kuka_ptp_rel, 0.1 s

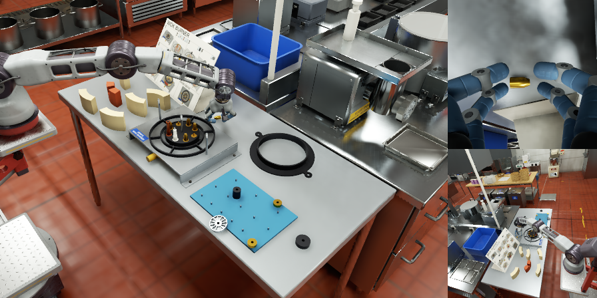R joints 36 79 34 23 73 166, 954 -374 19, 17 33 -93, -88 48 2, 25, tips 18 -21 131, 18 20 130, -18 28 148, -18 -27 148. Torso joints 432. Base. Camera 29 -1384 1012, 53 55 -65, 74 -67 3

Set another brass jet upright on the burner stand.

PTP_REL {A1 -0.23, A2 -1.19, A3 1.77, A4 -0.45, A5 -1.10, A6 -6.70}
GRIP(26.6)
